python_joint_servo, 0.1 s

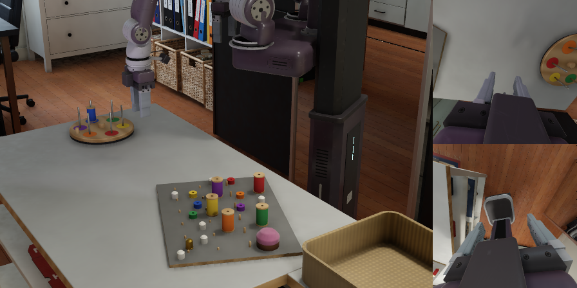R joints -14 7 27 123 0 24 14, 328 -123 217, 0 0 -100, 0 -100 0, 94. L joints 55 30 20 111 2 18 4, 263 468 144, 1 0 -100, 87 -48 1, 42. Torso joints 799. Base. Camera -808 1871 789, 47 -79 -39, -86 -50 -1
right.servo_j([-0.238, 0.115, 0.463, 2.148, 0.001, 0.418, 0.237])
right.gripper.move(0.094)
left.servo_j([0.952, 0.528, 0.351, 1.943, 0.041, 0.313, 0.074])
left.gripper.move(0.042)
torso.move(0.799)
base.move(0.000, 0.000, 0.000)

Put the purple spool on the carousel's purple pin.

right.servo_j([-0.239, 0.114, 0.463, 2.149, -0.002, 0.417, 0.240])
left.servo_j([1.105, 0.511, 0.367, 1.967, 0.015, 0.294, 0.015])
